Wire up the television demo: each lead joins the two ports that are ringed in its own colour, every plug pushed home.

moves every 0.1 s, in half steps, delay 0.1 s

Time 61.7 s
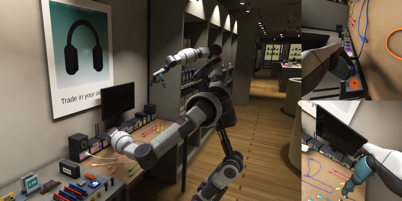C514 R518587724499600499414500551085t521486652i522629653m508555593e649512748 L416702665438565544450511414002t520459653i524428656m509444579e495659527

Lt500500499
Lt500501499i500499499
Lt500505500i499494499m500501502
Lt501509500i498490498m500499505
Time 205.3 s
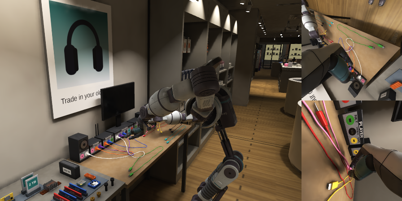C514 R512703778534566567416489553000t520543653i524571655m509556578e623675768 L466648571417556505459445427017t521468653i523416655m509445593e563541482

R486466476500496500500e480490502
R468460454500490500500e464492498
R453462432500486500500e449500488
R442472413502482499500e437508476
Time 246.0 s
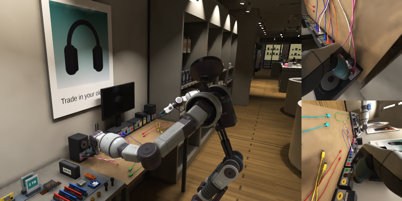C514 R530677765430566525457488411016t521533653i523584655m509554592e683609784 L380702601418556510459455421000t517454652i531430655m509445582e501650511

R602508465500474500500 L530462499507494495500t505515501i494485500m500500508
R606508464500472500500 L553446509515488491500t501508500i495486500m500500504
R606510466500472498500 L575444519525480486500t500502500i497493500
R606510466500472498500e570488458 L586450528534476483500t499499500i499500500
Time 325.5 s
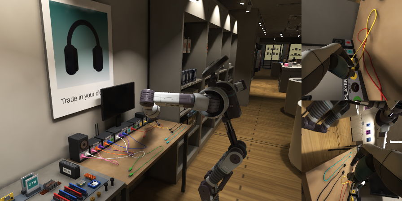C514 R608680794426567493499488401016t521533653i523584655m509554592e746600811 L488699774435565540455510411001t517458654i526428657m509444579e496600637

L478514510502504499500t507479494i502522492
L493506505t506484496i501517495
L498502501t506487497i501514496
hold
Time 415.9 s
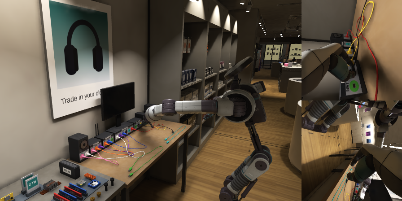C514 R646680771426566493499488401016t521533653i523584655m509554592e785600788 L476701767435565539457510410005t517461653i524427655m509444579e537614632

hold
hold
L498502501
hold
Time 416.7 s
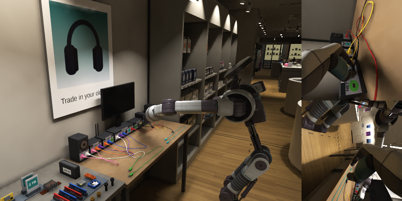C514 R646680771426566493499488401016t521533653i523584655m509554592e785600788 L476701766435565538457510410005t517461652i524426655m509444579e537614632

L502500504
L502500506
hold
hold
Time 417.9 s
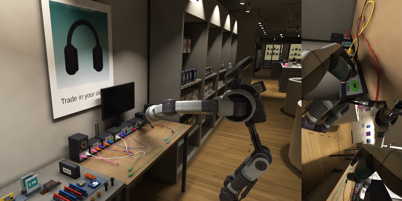C514 R647680771426566493499488401016t521533653i523584655m509554592e785600788 L476701767436565541458514411004t517460652i526427654m509444579e538618630

L481504512497502503500
L481506517
L479506518497500503500
L476508515
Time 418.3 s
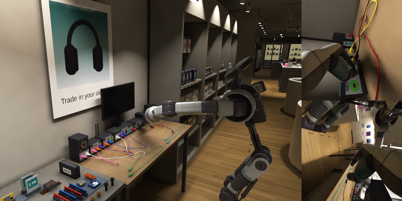C514 R647680771426566493499488401016t521533653i523584655m509554592e785600788 L474701767436565541457514411005t520461653i526427654m509444579e538617633

L476506515
L473506518
L497506503500500500500
hold
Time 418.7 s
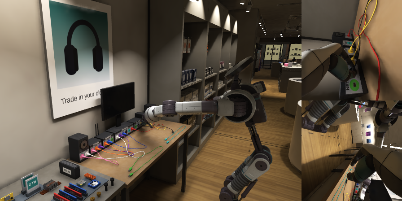C514 R647680770426566493499488401016t521533653i523584655m509554592e785600788 L474701768436565541457514411006t520463653i526429654m509444579e538616633

hold
hold
hold
hold
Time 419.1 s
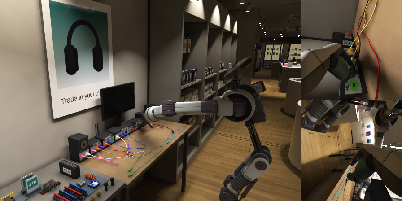C514 R646680771426566493499488401016t521533653i523584655m509554592e785600788 L474701767436565541457514411005t519462653i526429654m509444579e538617632

L499502503500500500500
hold
hold
hold
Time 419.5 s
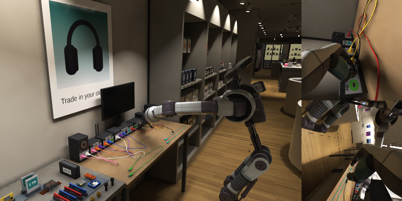C514 R646680771426566493499488401016t521533653i523584655m509554592e785600788 L474701767436565541458514410005t518462653i526428654m509444579e538617632

L500500500
hold
hold
hold
hold
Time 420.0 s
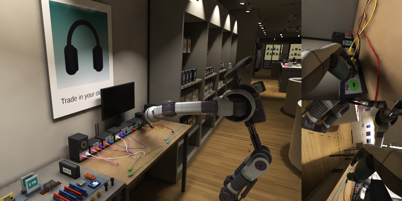C514 R646680771426566493499488401016t521533653i523584655m509554592e785600788 L474701767436565541458514411005t518462653i526428654m509444579e538617631

L499502503t504480494i502518493
L498502505t500498500i500502500
L496502506500502500500t500501500i500499500
hold
Lt500499500i500499500
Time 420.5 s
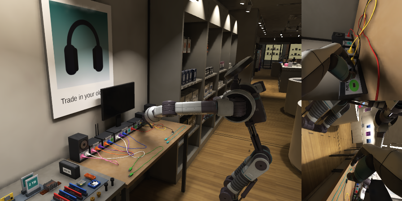C514 R647680771426566493499488401016t521533653i523584655m509554592e785600788 L474701768436565541457514411009t518465653i525427655m509444579e538617632

Lt500499500i500499500
Lt500503499i499495500
Lt502504499i498492500m500501506
Lt503504499i498492500m500500507
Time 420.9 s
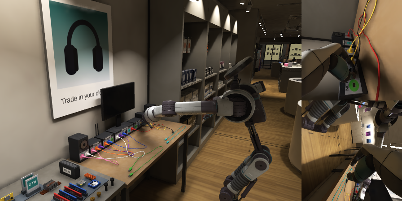C514 R646680771426567493499488401016t521533653i523584655m509554592e785600788 L473701768436565541457514411013t518467653i525423654m509445580e538617633

Lt503501500m500500507
Lt502499500i499497500m499500507
Lm500500503
Lm500500503
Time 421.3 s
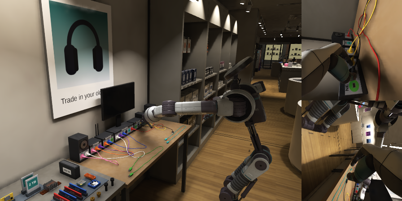C514 R646680771426566493499488401016t521533653i523584655m509554592e785600788 L473701768436565541457514411017t521468653i523418654m509445588e538617633

Lm500500503
L505490496500498500500
L517474488500494500500
L533460475499486498500m500500502
L553458457498474496500
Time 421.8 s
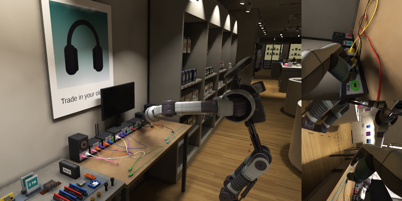C514 R646680771426566492499488401016t521533653i523584655m509554592e785600788 L475699767435565540459514410017t521468653i523417654m509445591e537615630

L567460443498462496500
L574468435498454496500e496540421
L574476433498450494500
L572484436498448494500
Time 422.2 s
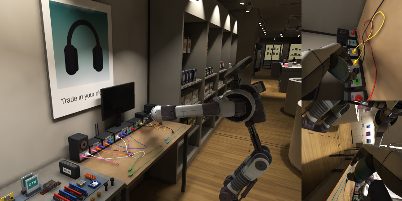C514 R646680771426566493499488401016t521533653i523584655m509554592e785600788 L488692755429567521483513402016t521468653i523417654m509445593e535619613

L571492439499448494500e504526489
L570496439499448494500e505522502
L567498438499448494500e504522514
L567504438499448494500e505524522
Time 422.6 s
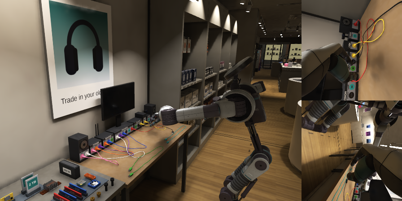C514 R646680771426566493499488401016t521533653i523584655m509554592e785600788 L504689740430571495521513403016t521468653i523417654m509445593e536625608

L567506438499448494500e506524528
L565502439500448496500e507524532
L567510438499448494500e509530535
L565508439499446494500e511534535
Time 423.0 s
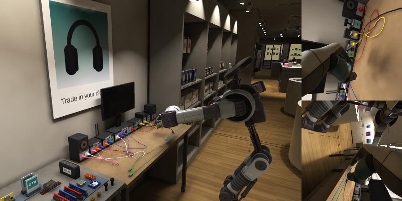C514 R646680771426566493499488401016t521533653i523584655m509554592e785600788 L518689726440574471555513418016t521468653i523417654m509445593e537630611

L560508441499450494500e512534534
L552512449500456496500e512534528
L543514459501464497500e509524525
L534518472499472498500e497484529
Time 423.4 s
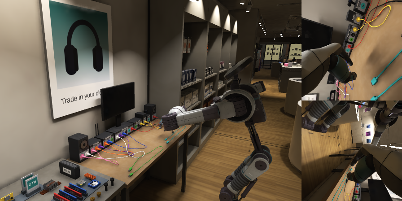C514 R646680771426566493499488401016t521533653i523584655m509554592e785600788 L532691712456577454581511442016t521468653i523417654m509445593e539637615

L523518482497482499500e489450531
L509508492497490499500e492458521
hold
L499504503
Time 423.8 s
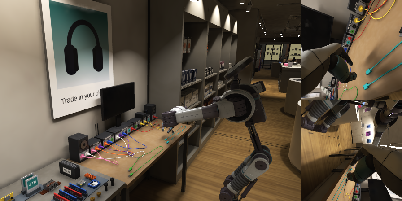C514 R646680771426566493499488401016t521533653i523584655m509554592e785600788 L538693707464577448588511454016t521468653i523417654m509445593e538631620

hold
Le497488503
L501500502e493466509
Le491448515
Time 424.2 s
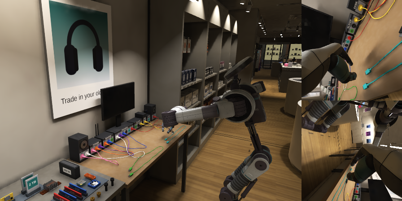C514 R646680771426567493499488401016t521533653i523584655m509554592e785600788 L537693707464577448588510454016t521468653i523417654m509445593e538628621

L503500501e492444517
Le494444516
Le496446517
L500500500e497460512
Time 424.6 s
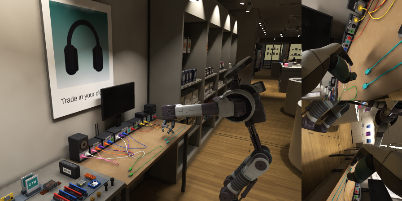C514 R646680771426566493499488401016t521533653i523584655m509554592e785600788 L538693707464577448588511454016t521468653i523417654m509445593e537619624

hold
hold
hold
hold
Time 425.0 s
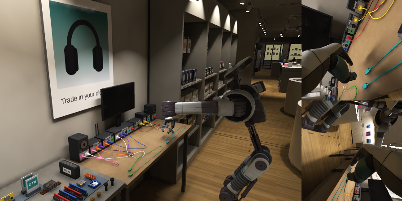C514 R646680771426566493499488401016t521533653i523584655m509554592e785600788 L538693707464577448589511455016t521468653i523417654m509445593e536614626

L503516503493502503500e504488524
L506534504485504506500t501499500i500501500e509480551
L509546507482504510500t501489498i501511498m500500497e513496560
L511552504482502510500t500499500i500501500m499500500e515518555
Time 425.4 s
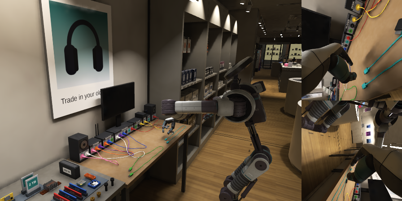C514 R646680771426567493499488401016t521533653i523584655m509554592e785600788 L538696707462574444588510453016t521468653i523417654m509445593e537612631

L508550503488502507500t500491498i501509498m500500499
L503546501493502503500t499505501i499494501m500500502
L502540499t500504501
L500534500
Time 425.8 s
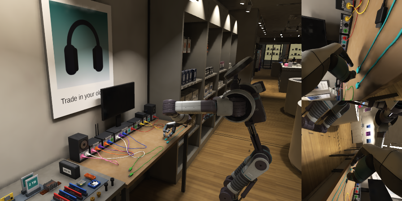C514 R646680771426567493499488401016t521533653i523584655m509554592e785600788 L539708708457565438586510450009t521462652i523422654m509445592e540619640

L500524500
L502518499
L500512500t502501501
Lt504502501e502498504
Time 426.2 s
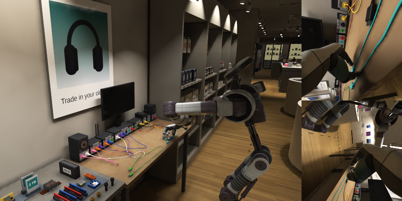C514 R647680771426566493499488401016t521533653i523584655m509554592e785600788 L539712708457565438586510450013t518465652i523417654m509445593e541621640

Lt506503501
Lt508503501
Lt506500501i500500501
Lt505497501i500504500
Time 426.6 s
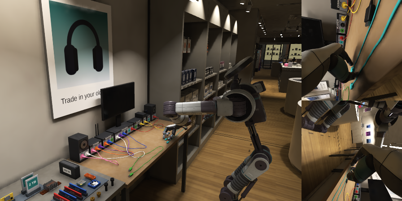C514 R647680771426566493499488401016t521533653i523584655m509554592e785600788 L540712708457565438586509450014t517465652i523417654m509445593e541620641

hold
Lt505496501i501506500
Lt505495500i501505500
Li501505500
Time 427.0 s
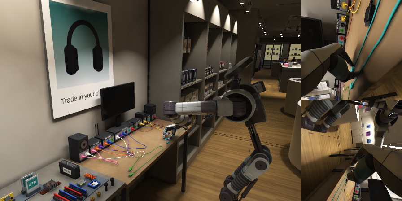C514 R647680771426566493499488401016t521533653i523584655m509554592e785600788 L540712708457565438586509450010t516464653i523420655m509445593e541620641

Lt505494500i501507500
hold
Lt504495500i501508499
Lt504495500i501510499
